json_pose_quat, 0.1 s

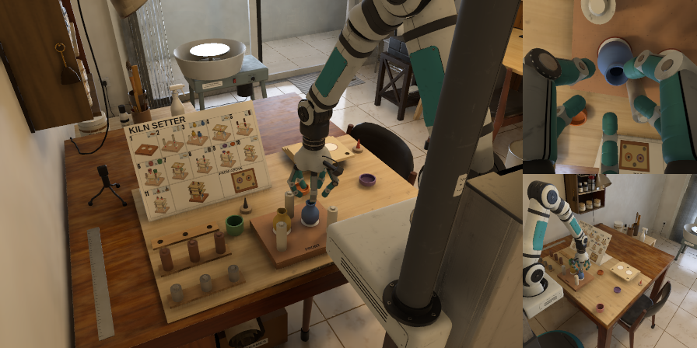R 455 88 144, -1 0 -100, 67 74 0, 56, tips 0 -37 146, 34 -11 146, 21 29 146, -21 29 146, -34 -11 146. Base. Camera -374 554 860, 77 -29 -57, -38 -93 -4
{"arm": {"position": [0.455, 0.088, 0.144], "rotation": [0.005, -0.357, -0.934, 0.000], "gripper": 0.056, "thumb": [0.000, -0.037, 0.146], "index": [0.034, -0.011, 0.146], "middle": [0.021, 0.029, 0.146], "ring": [-0.021, 0.029, 0.146], "little": [-0.034, -0.011, 0.146]}, "base": [0.000, 0.000, 0.000]}

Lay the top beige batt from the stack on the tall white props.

{"arm": {"position": [0.493, 0.061, 0.164], "rotation": [0.009, -0.370, -0.929, 0.001], "gripper": 0.077, "thumb": [0.000, -0.048, 0.146], "index": [0.045, -0.014, 0.146], "middle": [0.028, 0.039, 0.146], "ring": [-0.028, 0.039, 0.146], "little": [-0.045, -0.015, 0.146]}}
